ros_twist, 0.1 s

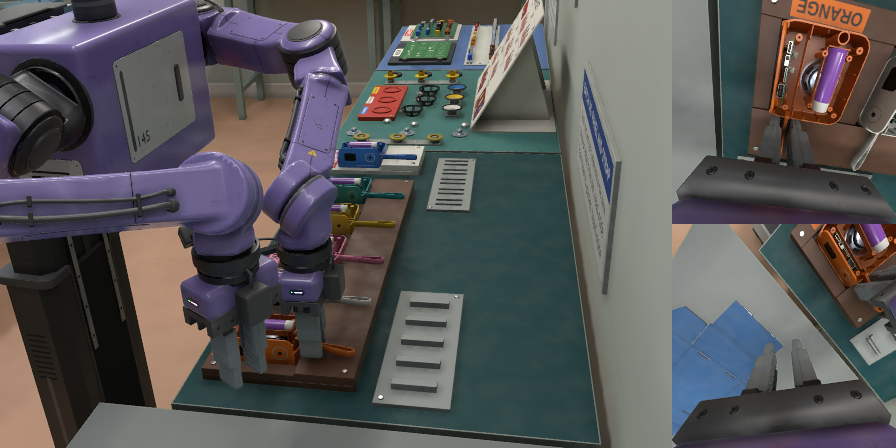R 394 -350 116, 0 0 -100, 45 89 0, 24. L 415 -189 39, 0 0 -100, -9 100 0, 14. Base. Camera 723 -953 618, -29 85 -44, 95 30 -6

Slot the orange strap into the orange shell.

right_twist: {linear: {x: 0.000, y: 0.000, z: 0.000}, angular: {x: 0.00, y: 0.00, z: 0.00}}
right_gripper: {position: 0.024}
left_twist: {linear: {x: 0.000, y: -0.001, z: 0.069}, angular: {x: 0.00, y: 0.00, z: 0.00}}
left_gripper: {position: 0.014}
cmd_vel: {linear: {x: 0.000, y: 0.000}, angular: {z: 0.00}}
